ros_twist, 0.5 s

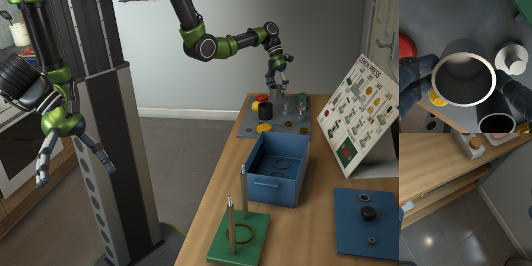R 455 -354 307, 67 -24 -71, 1 -95 32, 126, tips 0 -75 146, 12 74 147, -12 74 147. L 219 658 97, 0 0 -100, 95 -31 0, 52, tips 0 34 145, 12 -35 147, -12 -35 147. Base. Camera 1102 -579 707, -67 58 -47, 69 72 -9

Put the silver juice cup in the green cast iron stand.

right_twist: {linear: {x: 0.000, y: -0.001, z: 0.000}, angular: {x: 0.00, y: 0.00, z: 0.00}}
right_gripper: {position: 0.126}
right_thumb: {thumb_x: 0.000, thumb_y: 0.000, thumb_z: 0.000}
right_index: {index_x: 0.000, index_y: 0.000, index_z: 0.000}
right_middle: {middle_x: 0.000, middle_y: 0.000, middle_z: 0.000}
left_twist: {linear: {x: 0.107, y: -0.177, z: 0.084}, angular: {x: 0.01, y: 0.00, z: -0.41}}
left_gripper: {position: 0.037}
left_thumb: {thumb_x: 0.000, thumb_y: 0.000, thumb_z: 0.000}
left_index: {index_x: 0.000, index_y: 0.000, index_z: 0.000}
left_middle: {middle_x: 0.000, middle_y: 0.000, middle_z: 0.000}
cmd_vel: {linear: {x: 0.000, y: 0.000}, angular: {z: 0.000}}
